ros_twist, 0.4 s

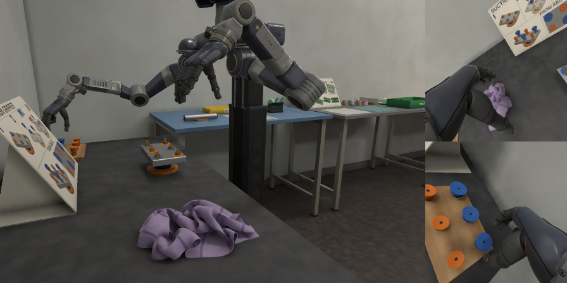R 681 -328 950, 0 0 -100, 92 39 0, 62, tips 15 9 124, 24 85 126, 6 86 125, -10 40 66, -22 39 60. L 401 431 1141, 0 0 -100, -100 0 0, 96, tips 15 12 123, 21 -106 124, 4 -106 125, -13 -107 122, -28 -104 102. Base. Camera 783 1092 1213, -52 -82 -25, -84 54 0

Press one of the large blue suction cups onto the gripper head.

right_twist: {linear: {x: 0.000, y: 0.000, z: -0.042}, angular: {x: 0.00, y: 0.00, z: 0.00}}
right_gripper: {position: 0.060}
right_thumb: {thumb_x: 0.000, thumb_y: -0.005, thumb_z: 0.000}
right_index: {index_x: 0.000, index_y: -0.006, index_z: 0.000}
right_middle: {middle_x: 0.000, middle_y: -0.005, middle_z: 0.000}
right_ring: {ring_x: 0.000, ring_y: 0.002, ring_z: 0.001}
right_little: {little_x: 0.001, little_y: 0.001, little_z: 0.001}
left_twist: {linear: {x: 0.000, y: 0.000, z: 0.000}, angular: {x: 0.00, y: 0.00, z: 0.00}}
left_gripper: {position: 0.096}
left_thumb: {thumb_x: 0.000, thumb_y: 0.000, thumb_z: 0.000}
left_index: {index_x: 0.000, index_y: 0.000, index_z: 0.000}
left_middle: {middle_x: 0.000, middle_y: 0.000, middle_z: 0.000}
left_ring: {ring_x: 0.000, ring_y: 0.000, ring_z: 0.000}
left_little: {little_x: 0.000, little_y: 0.000, little_z: 0.000}
cmd_vel: {linear: {x: 0.000, y: 0.000}, angular: {z: 0.000}}
